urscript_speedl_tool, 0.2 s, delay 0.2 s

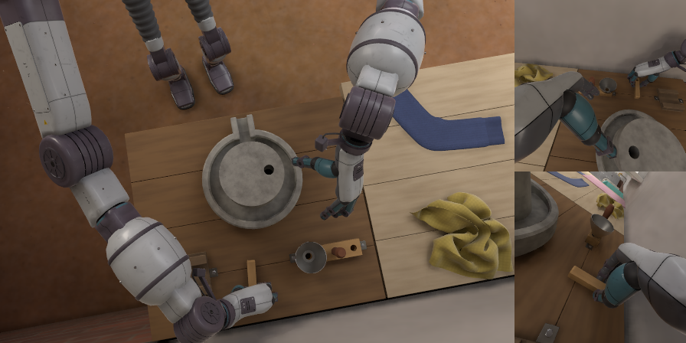R -15 1101 -160, -1 100 0, 100 1 9, 16, tips 21 38 153, 29 75 154, 6 75 155. L 126 922 96, -52 85 -4, -51 -28 82, 119, tips 22 14 151, 30 -130 153, 6 -130 155. Camera 1881, 0 99 14, 100 0 0

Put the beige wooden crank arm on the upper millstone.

speedl(in_tool([0.008, -0.005, -0.186, 0.00, 0.00, 0.00]), a=5) # right
rq_move(253) # right
set_thumb([0.000, 0.000, 0.000]) # right
set_index([0.000, 0.000, 0.000]) # right
set_middle([0.000, 0.000, 0.000]) # right
speedl(in_tool([0.000, 0.000, 0.000, 0.00, 0.00, 0.00]), a=5) # left
rq_move(0) # left
set_thumb([0.000, 0.000, 0.000]) # left
set_index([0.000, 0.000, 0.000]) # left
set_middle([0.000, 0.000, 0.000]) # left
